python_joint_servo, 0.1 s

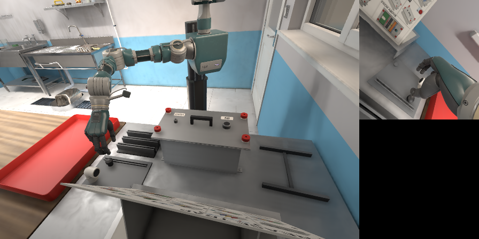R joints 53 93 -55 90 80 -52 20, 490 -568 162, 2 0 -100, 95 -32 2, 53, tips 15 12 125, 23 81 126, 6 79 125, -10 40 66, -21 39 59. Torso joints 657. Base. Camera 1012 -395 587, -80 17 -58, 26 96 -9
arm.servo_j([0.919, 1.631, -0.957, 1.564, 1.398, -0.899, 0.348])
arm.gripper.move(0.053)
arm.move_thumb(0.015, 0.012, 0.125)
arm.move_index(0.023, 0.081, 0.126)
arm.move_middle(0.006, 0.079, 0.125)
arm.move_ring(-0.010, 0.040, 0.066)
arm.move_little(-0.021, 0.039, 0.059)
torso.move(0.657)
base.move(0.000, 0.000, 0.000)

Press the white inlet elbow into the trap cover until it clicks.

arm.servo_j([0.904, 1.587, -0.956, 1.391, 1.414, -0.875, 0.279])
arm.gripper.move(0.043)
arm.move_thumb(0.015, 0.023, 0.124)
arm.move_index(0.023, 0.075, 0.125)
arm.move_middle(0.006, 0.075, 0.124)
arm.move_ring(-0.010, 0.040, 0.065)
arm.move_little(-0.021, 0.039, 0.058)
